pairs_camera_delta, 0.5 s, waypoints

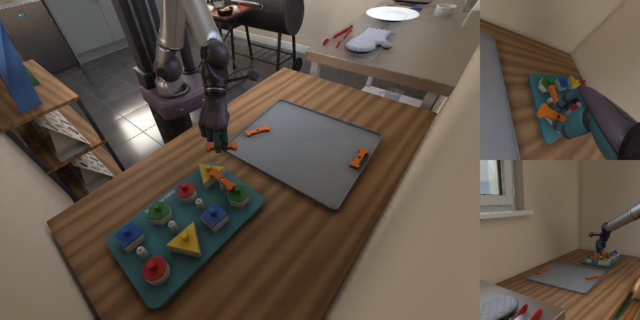R -52 -44 670, -1 73 68, 0 68 -73, 11, tips 15 34 124, 24 59 126, 6 61 125, -10 41 57, -22 41 52. Base. Camera 564, -7 -69 -72

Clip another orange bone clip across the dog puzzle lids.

position x=-35 y=+62 z=-58 rotation rx=+2.2 ry=+17.7 rz=+14.3 grip=-11 thumb thumb_x=+3 thumb_y=+23 thumb_z=-9 index index_x=-2 index_y=-11 index_z=-4 middle middle_x=-1 middle_y=-10 middle_z=-5 ring ring_x=+0 ring_y=+3 ring_z=-2 little little_x=+0 little_y=+0 little_z=-1 | base forward=+0 left=+0 turn_left=+0.0
